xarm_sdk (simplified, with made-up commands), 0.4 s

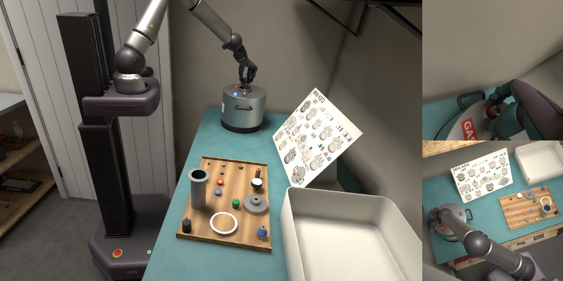R 582 279 993, -1 0 -100, 87 49 -1, 21, tips 14 28 124, 24 63 126, 6 65 125, -10 41 57, -22 42 51. Base. Camera 285 -992 1394, 9 85 -51, 100 -8 4
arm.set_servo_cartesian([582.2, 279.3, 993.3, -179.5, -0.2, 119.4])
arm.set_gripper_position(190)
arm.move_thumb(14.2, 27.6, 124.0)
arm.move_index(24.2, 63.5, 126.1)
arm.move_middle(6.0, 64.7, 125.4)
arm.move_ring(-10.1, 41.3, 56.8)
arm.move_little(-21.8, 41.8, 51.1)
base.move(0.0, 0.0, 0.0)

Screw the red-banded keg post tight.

arm.set_servo_cartesian([582.2, 279.1, 993.2, -179.8, -0.1, 142.7])
arm.set_gripper_position(307)
arm.move_thumb(13.9, 20.9, 124.0)
arm.move_index(24.6, 72.9, 124.8)
arm.move_middle(6.0, 71.3, 124.6)
arm.move_ring(-9.3, 40.5, 59.8)
arm.move_little(-21.8, 41.4, 54.4)
